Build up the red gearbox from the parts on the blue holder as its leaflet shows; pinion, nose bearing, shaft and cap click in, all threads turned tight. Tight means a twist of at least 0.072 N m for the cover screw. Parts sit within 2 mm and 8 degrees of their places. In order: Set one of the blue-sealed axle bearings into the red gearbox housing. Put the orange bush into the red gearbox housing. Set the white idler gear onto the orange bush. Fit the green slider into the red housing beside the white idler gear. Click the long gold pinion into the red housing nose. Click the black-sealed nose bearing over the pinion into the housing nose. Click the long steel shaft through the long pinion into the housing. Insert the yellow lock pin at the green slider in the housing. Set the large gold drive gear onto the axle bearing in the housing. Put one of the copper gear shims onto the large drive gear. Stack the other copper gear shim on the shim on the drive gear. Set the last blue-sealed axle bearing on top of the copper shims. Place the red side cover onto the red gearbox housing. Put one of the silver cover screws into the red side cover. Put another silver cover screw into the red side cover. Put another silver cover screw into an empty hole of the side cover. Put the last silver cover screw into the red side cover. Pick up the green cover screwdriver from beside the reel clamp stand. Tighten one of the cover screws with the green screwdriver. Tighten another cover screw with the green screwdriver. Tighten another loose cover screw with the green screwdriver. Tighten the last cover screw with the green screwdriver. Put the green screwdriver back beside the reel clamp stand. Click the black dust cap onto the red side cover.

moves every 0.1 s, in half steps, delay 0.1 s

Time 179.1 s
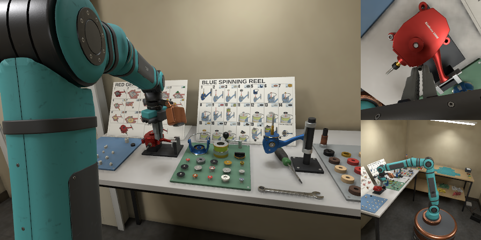C519 R470591456500600500568500573007

R501508498
hold
hold
hold
hold
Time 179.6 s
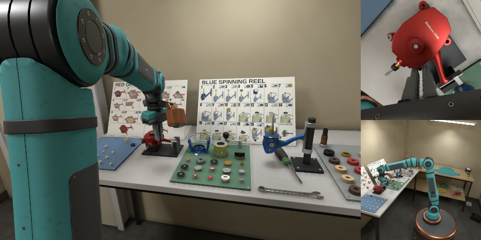C519 R470592456500600500568500573007

R501500498500500500507
hold
hold
hold
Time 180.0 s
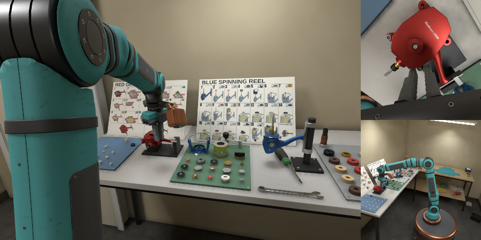C519 R470593456500600500568500573014

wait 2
R500474497
R498450499500498500500
R490432500500490500500
R473432502500480500500
R437452509500470500500
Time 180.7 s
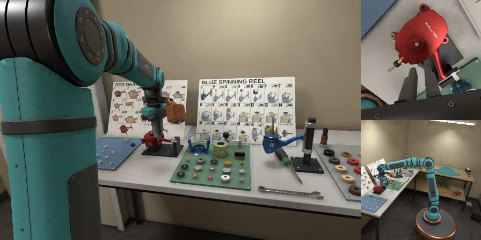C519 R469587456500600500567500574014

R399478515500464500500
R373502520500462500500
R359516522500460500503
R353522522502460501500
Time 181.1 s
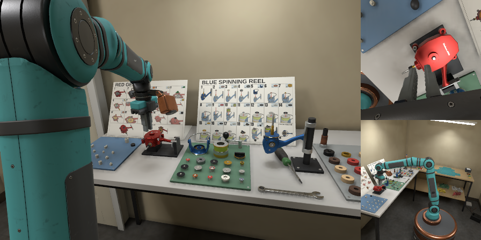C519 R456582459501600500553500585014

R353524522502458501500
R353524522500456503500
R353524522500456503500
R353524522500456503500
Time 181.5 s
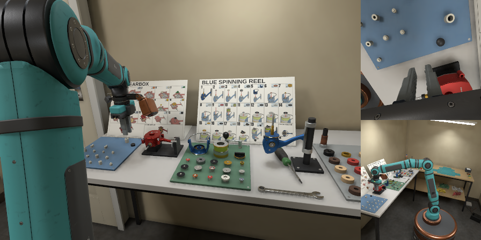C519 R433586463501600500532500595017

R353526522502456501500
R353526522502458501500
R353526522500460500500
R359530522499462502500
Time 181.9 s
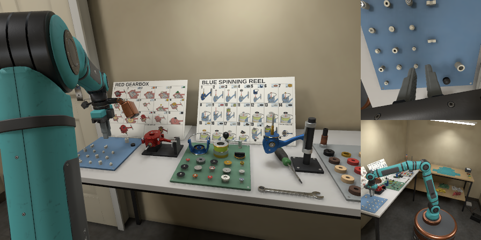C519 R410590467501600500508500600017

R367534521499462502500
R396540516500464503500
R431542510502468501500
R465530503502478501500
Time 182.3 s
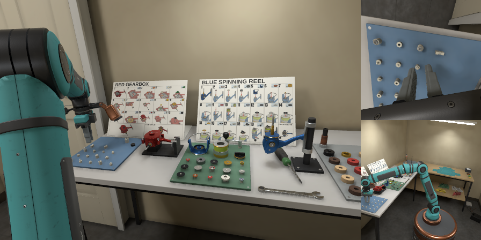C519 R388596471501600499487501599017

hold
hold
hold
hold
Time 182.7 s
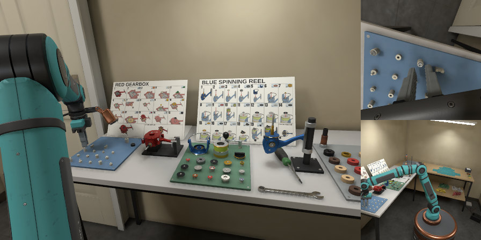C519 R384600471501600500478500597017

R501504498
R501510498
R501516498
R501516498
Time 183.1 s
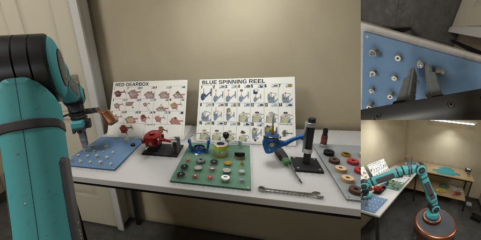C519 R384602472500600500478500597017

hold
R502506497
hold
hold
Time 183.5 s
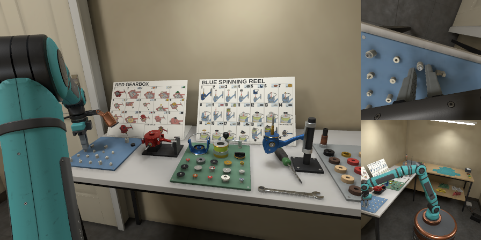C519 R384604471500600500478500597017

hold
R501496498500498500497
hold
hold
R501498498500500500497
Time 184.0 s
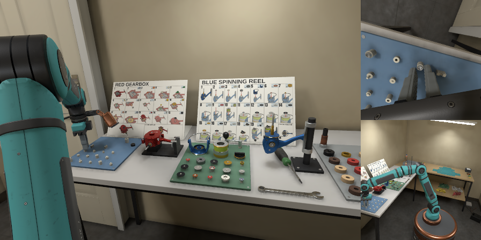C519 R384604471500600500477500597014

hold
R501498498502500501497
hold
R500496497500500500497
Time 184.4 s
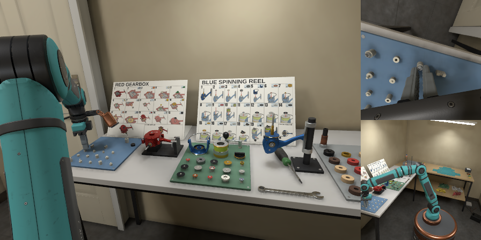C519 R384604472500600500477500597008

hold
hold
R501496498
hold
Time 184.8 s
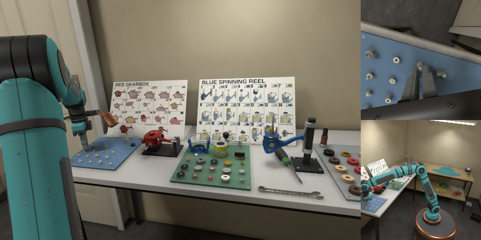C519 R384604471500600500477500597008

hold
R501476498
R504452498
R517430498
R537420498
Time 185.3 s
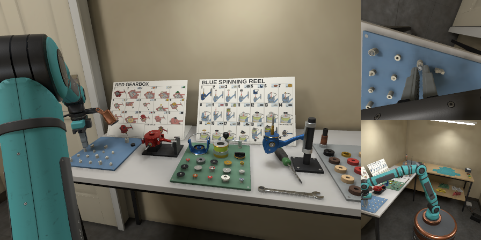C519 R384600472500600500477501597008

R571428500
R603442502
R627460503
R638470501
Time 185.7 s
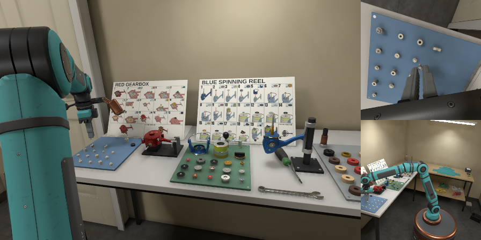C519 R396590472500600500477500597008

R644476501
R644480501
R644480501
R644482501
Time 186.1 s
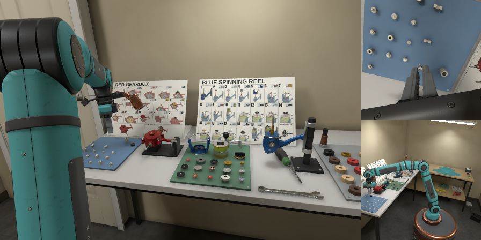C519 R418586472500600500477500597008

R646482502
R646482502
R646482502
R644482501
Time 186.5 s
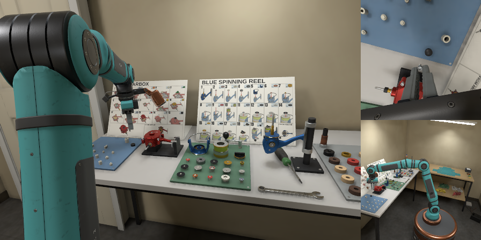C519 R441584473500600500477500597008

R644484501
R640490500
R621504501
R596520501
